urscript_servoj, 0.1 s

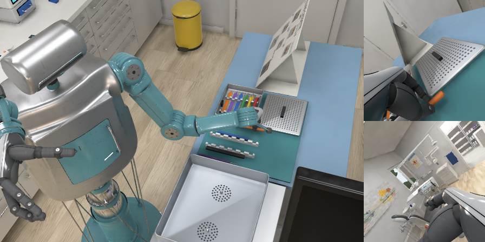R joints 124 38 -65 109 -132 96 -27, 510 -152 706, 83 55 -10, 54 -84 -11, 96, tips 15 -12 123, 21 106 124, 4 106 125. L joints 21 13 41 88 -42 -96 68, 301 623 39, -4 7 -100, 50 -86 -8, 0, tips 15 -37 125, 16 -57 125, 6 -44 68. Torso joints 385. Base. Camera 947 -158 1233, -55 36 -75, 63 77 -9
servoj([2.1686, 0.6609, -1.1360, 1.9056, -2.2970, 1.6689, -0.4677]) # right
rq_move(0) # right
set_thumb([0.015, -0.012, 0.123]) # right
set_index([0.021, 0.106, 0.124]) # right
set_middle([0.004, 0.106, 0.125]) # right
servoj([0.3608, 0.2213, 0.7217, 1.5405, -0.7344, -1.6703, 1.1800]) # left
rq_move(255) # left
set_thumb([0.015, -0.037, 0.125]) # left
set_index([0.016, -0.057, 0.125]) # left
set_middle([0.006, -0.044, 0.068]) # left
set_torso([0.385])
set_base([0.000, 0.000, 0.0000])

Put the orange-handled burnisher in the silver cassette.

servoj([0.3805, 0.2352, 0.7168, 1.6011, -0.7442, -1.7333, 1.1228]) # left
set_thumb([0.016, -0.043, 0.122]) # left
set_index([0.017, -0.051, 0.123]) # left
set_middle([0.006, -0.044, 0.069]) # left
set_base([0.000, 0.000, 0.0001])
